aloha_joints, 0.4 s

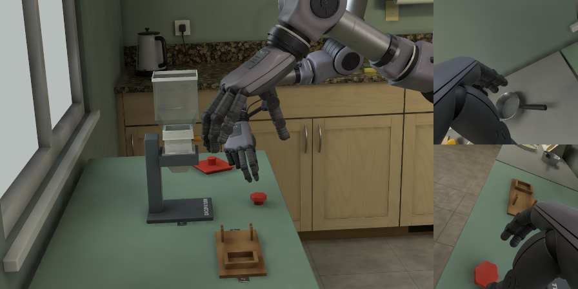R joints -2 16 86 56 -82 -65, 345 -258 91, -23 11 -97, 43 90 0, 62, tips 15 8 124, 24 86 125, 5 85 125, -11 40 66, -27 38 60. L joints 27 26 95 26 -84 2, 592 425 389, 0 0 -100, -100 0 0, 96, tips 15 12 123, 26 -105 124, 5 -106 125, -16 -106 122, -40 -102 103. Torso joints 733. Base. Camera 903 1350 660, -26 -92 -28, -96 28 -4
[0.475, 0.459, 1.654, 0.453, -1.474, 0.038, 1.00, 0.015, 0.012, 0.123, 0.026, -0.105, 0.124, 0.005, -0.106, 0.125, -0.016, -0.106, 0.122, -0.040, -0.102, 0.103, -0.035, 0.281, 1.507, 0.978, -1.434, -1.136, 0.64, 0.015, 0.008, 0.124, 0.024, 0.086, 0.125, 0.005, 0.085, 0.125, -0.011, 0.040, 0.066, -0.027, 0.038, 0.060, 0.733, 0.000, 0.000, 0.000]

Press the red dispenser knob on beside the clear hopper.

[0.475, 0.460, 1.654, 0.454, -1.474, 0.038, 1.00, 0.015, 0.012, 0.123, 0.026, -0.105, 0.124, 0.005, -0.106, 0.125, -0.016, -0.106, 0.122, -0.040, -0.102, 0.103, -0.025, 0.268, 1.450, 0.971, -1.403, -1.170, 0.64, 0.015, 0.009, 0.124, 0.024, 0.085, 0.125, 0.005, 0.084, 0.125, -0.012, 0.040, 0.065, -0.027, 0.038, 0.060, 0.733, 0.000, 0.000, 0.000]
